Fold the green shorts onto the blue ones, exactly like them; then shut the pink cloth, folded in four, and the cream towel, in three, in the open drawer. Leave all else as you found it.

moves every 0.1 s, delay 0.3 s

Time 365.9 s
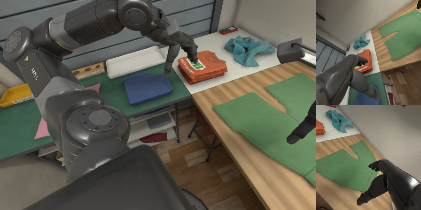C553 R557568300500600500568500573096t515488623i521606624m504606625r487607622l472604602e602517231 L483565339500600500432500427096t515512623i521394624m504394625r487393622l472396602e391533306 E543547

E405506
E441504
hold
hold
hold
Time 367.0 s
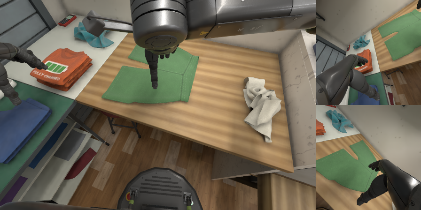C558 R500566319500600500509500600096t515488623i521606624m504606625r487607622l472604602e577515293 L417563305500600500491500400096t515512623i521394624m504394625r487393622l472396602e365531222 E505550

R517503503500503500500t500512500i500487500m500488500r500488500l501492504 L520501512500503500500t500488500i500513500m500512500r500512500l500508504
R521505505500504500500t500512500i500489500m500488500r500488500l501492504 L526503516500504500500t500488500i500511500m500512500r500512500l501508504
R524507506500505500500t500512500i500489500m500488500r500488500l500492503 L530505518500504500500t500488500i500511500m500512500r500512500l501508503
R525509506500505500500t500514500i500488500m500488500r500488500l500491502 L530508519500504500500t500486500i500512500m500512500r500512500l501511502
R524511505500505500500t500512500i500489500m500488500r500489500l500488501 L530511518500505501500t500488500i500511500m500512500r500511500l500512500
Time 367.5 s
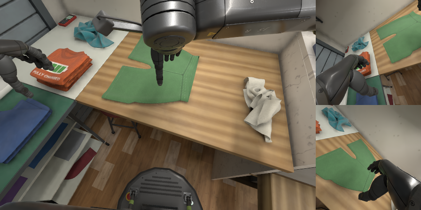C558 R505567321500600500512500599073t515503624i521590625m504591625r488591622l473595607e582516292 L424563310500600500488500401073t515497624i521410625m504409625r488409622l472405607e364539236 E505550

R523513504500505500500t500511500i500496500m500498500r500495500l500492500 L528513517500505501500t500489500i500504500m500502500r500505500l499507499
R521514503500506500500t500499500i500499500m500499500l500500499 L527514515501505500500t500501500i500501500m500501500l499498499
R519514503500506500500t500501500i500498500m500498500r500498500l500498500 L524516513501505500500t500499500i500502500m500502500r500502500l500501500
R516515502500505500500t501512498i500491499m500494499l500497500 L522517512500505500500t501488498i500509499m500506499l500503500
R514517502500505500500t500501500i500498500m500498500l500497500 L520519511500505500500t500499500i500502500m500502500l500503500
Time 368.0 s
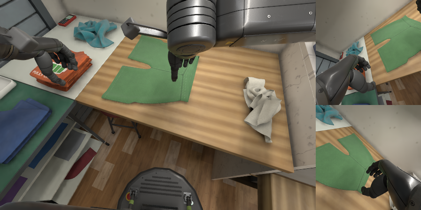C559 R517574324500600500522500598046t515517624i521578626m504579625r488578622l472582609e590519289 L438570319500600500480500402046t515483624i521422626m504421625r488422622l472418609e370554259 E505550

R513517502500505500500t500498500m500499500l500498500 L518520510500505500500t500502500m500501500l500502500
R511518501500505500500 L516521508501505500500t499506501
R509518500500504500500 L515521507500504500500
R507521499 L512522505500503500500
R507523499 L511524504500502500500
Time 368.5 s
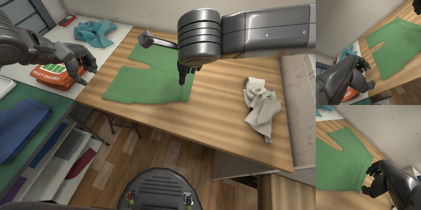C559 R522582325500600500530500596041t515519624i521575625m504575625r488576622l472578609e593524289 L446579324500600500472500404042t515481624i521425625m504425625r488424622l472422609e375562267 E505550

R506526499 L509528503
R505527499 L509532503
R504526499 L506531502
R503523499 L504527501
R502516499 L503519500
